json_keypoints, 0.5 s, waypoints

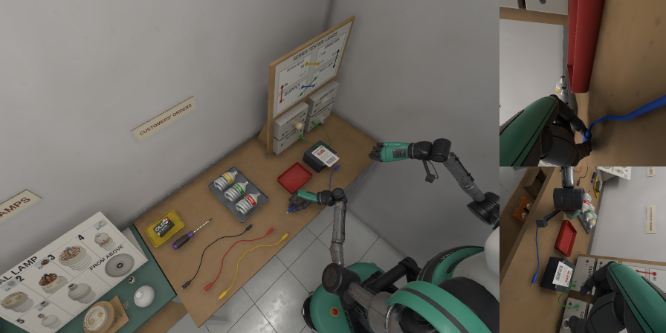R 510 -190 227, 65 -26 -71, 31 95 -6, 20, tips 15 22 125, 15 71 125, 6 43 74, -10 40 66, -21 39 59. L 545 178 12, -6 73 -68, -98 -18 -12, 0, tips 12 -36 124, 16 -58 126, 6 -44 72, -10 -41 64, -21 -40 57. Base. Camera 222 526 1053, 50 -23 -84, -47 -88 -4
{"right": {"points": [432.4, -158.6, 313.2, 504.0, -208.8, 228.7, 516.5, -171.0, 226.2], "thumb": [15.0, 22.2, 124.7], "index": [15.4, 71.3, 125.2], "middle": [6.3, 43.1, 74.1], "ring": [-9.7, 40.3, 66.2], "little": [-21.3, 39.2, 59.4]}, "left": {"points": [551.6, 90.1, 92.6, 535.0, 176.4, 10.3, 554.5, 180.1, 12.7], "thumb": [12.0, -36.0, 124.0], "index": [15.9, -58.1, 126.0], "middle": [6.0, -43.8, 71.8], "ring": [-9.8, -40.6, 63.9], "little": [-21.3, -39.6, 56.9]}, "base": [0.0, 0.0, 0.000]}

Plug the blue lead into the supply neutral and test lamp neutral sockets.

{"right": {"points": [452.1, -150.3, 315.0, 512.3, -195.4, 219.4, 526.8, -158.2, 219.4], "thumb": [15.1, 22.2, 124.6], "index": [15.4, 71.4, 125.1], "middle": [6.6, 43.4, 73.4], "ring": [-9.8, 40.4, 65.7], "little": [-20.7, 38.9, 59.5]}, "left": {"points": [547.5, 81.6, 142.8, 530.2, 167.6, 60.4, 549.8, 171.3, 62.6], "thumb": [15.3, -47.0, 121.6], "index": [17.6, -45.6, 122.1], "middle": [6.1, -43.9, 66.1], "ring": [-9.7, -40.5, 59.2], "little": [-20.8, -39.6, 53.6]}, "base": [-0.9, -0.2, 0.000]}
